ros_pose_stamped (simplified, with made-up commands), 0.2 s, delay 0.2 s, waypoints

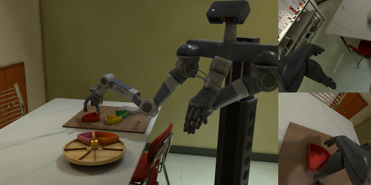R 361 -691 69, 0 0 -100, 19 -98 0, 96, tips 15 -9 124, 24 102 125, 6 103 125, -10 40 66, -22 39 59. L 493 144 243, 0 0 -100, -100 -1 0, 96, tips 15 12 123, 21 -106 124, 4 -106 125, -12 -107 122, -28 -104 102. Base. Camera 1372 729 627, -68 -69 -25, -71 70 1
right_pose: {position: {x: 0.3614, y: -0.6906, z: 0.0688}, orientation: {x: 0.996, y: 0.094, z: -0.002, w: 0.000}}
right_gripper: {position: 0.0960}
right_thumb: {thumb_x: 0.0149, thumb_y: -0.0090, thumb_z: 0.1240}
right_index: {index_x: 0.0241, index_y: 0.1023, index_z: 0.1254}
right_middle: {middle_x: 0.0065, middle_y: 0.1028, middle_z: 0.1251}
right_ring: {ring_x: -0.0101, ring_y: 0.0404, ring_z: 0.0659}
right_little: {little_x: -0.0217, little_y: 0.0394, little_z: 0.0593}
left_pose: {position: {x: 0.4932, y: 0.1440, z: 0.2432}, orientation: {x: 0.710, y: -0.704, z: -0.001, w: 0.000}}
left_gripper: {position: 0.0960}
left_thumb: {thumb_x: 0.0151, thumb_y: 0.0120, thumb_z: 0.1231}
left_index: {index_x: 0.0211, index_y: -0.1057, index_z: 0.1242}
left_middle: {middle_x: 0.0040, middle_y: -0.1062, middle_z: 0.1253}
left_ring: {ring_x: -0.0125, ring_y: -0.1069, ring_z: 0.1215}
left_little: {little_x: -0.0281, little_y: -0.1044, little_z: 0.1022}
base: {forward: 0.0000, left: 0.0000, turn_left: 0.000}

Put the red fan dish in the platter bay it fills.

right_pose: {position: {x: 0.3613, y: -0.6904, z: 0.0472}, orientation: {x: 0.996, y: 0.087, z: 0.000, w: 0.001}}
right_gripper: {position: 0.0952}
right_thumb: {thumb_x: 0.0150, thumb_y: -0.0091, thumb_z: 0.1242}
right_index: {index_x: 0.0240, index_y: 0.1014, index_z: 0.1255}
right_middle: {middle_x: 0.0065, middle_y: 0.1030, middle_z: 0.1251}
right_ring: {ring_x: -0.0102, ring_y: 0.0404, ring_z: 0.0654}
right_little: {little_x: -0.0215, little_y: 0.0393, little_z: 0.0595}
left_pose: {position: {x: 0.4934, y: 0.1444, z: 0.2430}, orientation: {x: 0.707, y: -0.707, z: -0.001, w: 0.001}}
base: {forward: 0.0003, left: 0.0004, turn_left: 0.001}
